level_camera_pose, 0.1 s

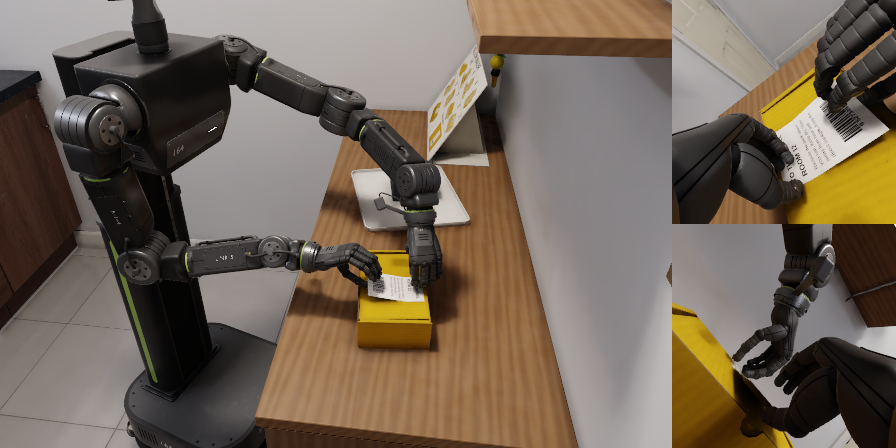R 59 701 837, 73 61 -33, 64 -77 0, 24, tips 13 19 104, 17 55 105, 3 55 105, -10 52 102, -23 57 92. L 149 715 854, -1 99 13, -10 -13 99, 18, tips 13 -23 104, 18 -53 104, 3 -54 104, -10 -56 102, -23 -58 91. Base. Camera 801, -1 56 83, 100 2 0
R515675459573561467564423500024t500500500i500500500m500500500r500500500l500500500 L537679463499599513490487599018t500500500i500500500m500500500r500500500l500500500 B500500500

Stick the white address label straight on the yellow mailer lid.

R515675459572561467564423500026t500499500r500504501l500501500 L537681464499599514490486599030t500500501i501485503m500491504
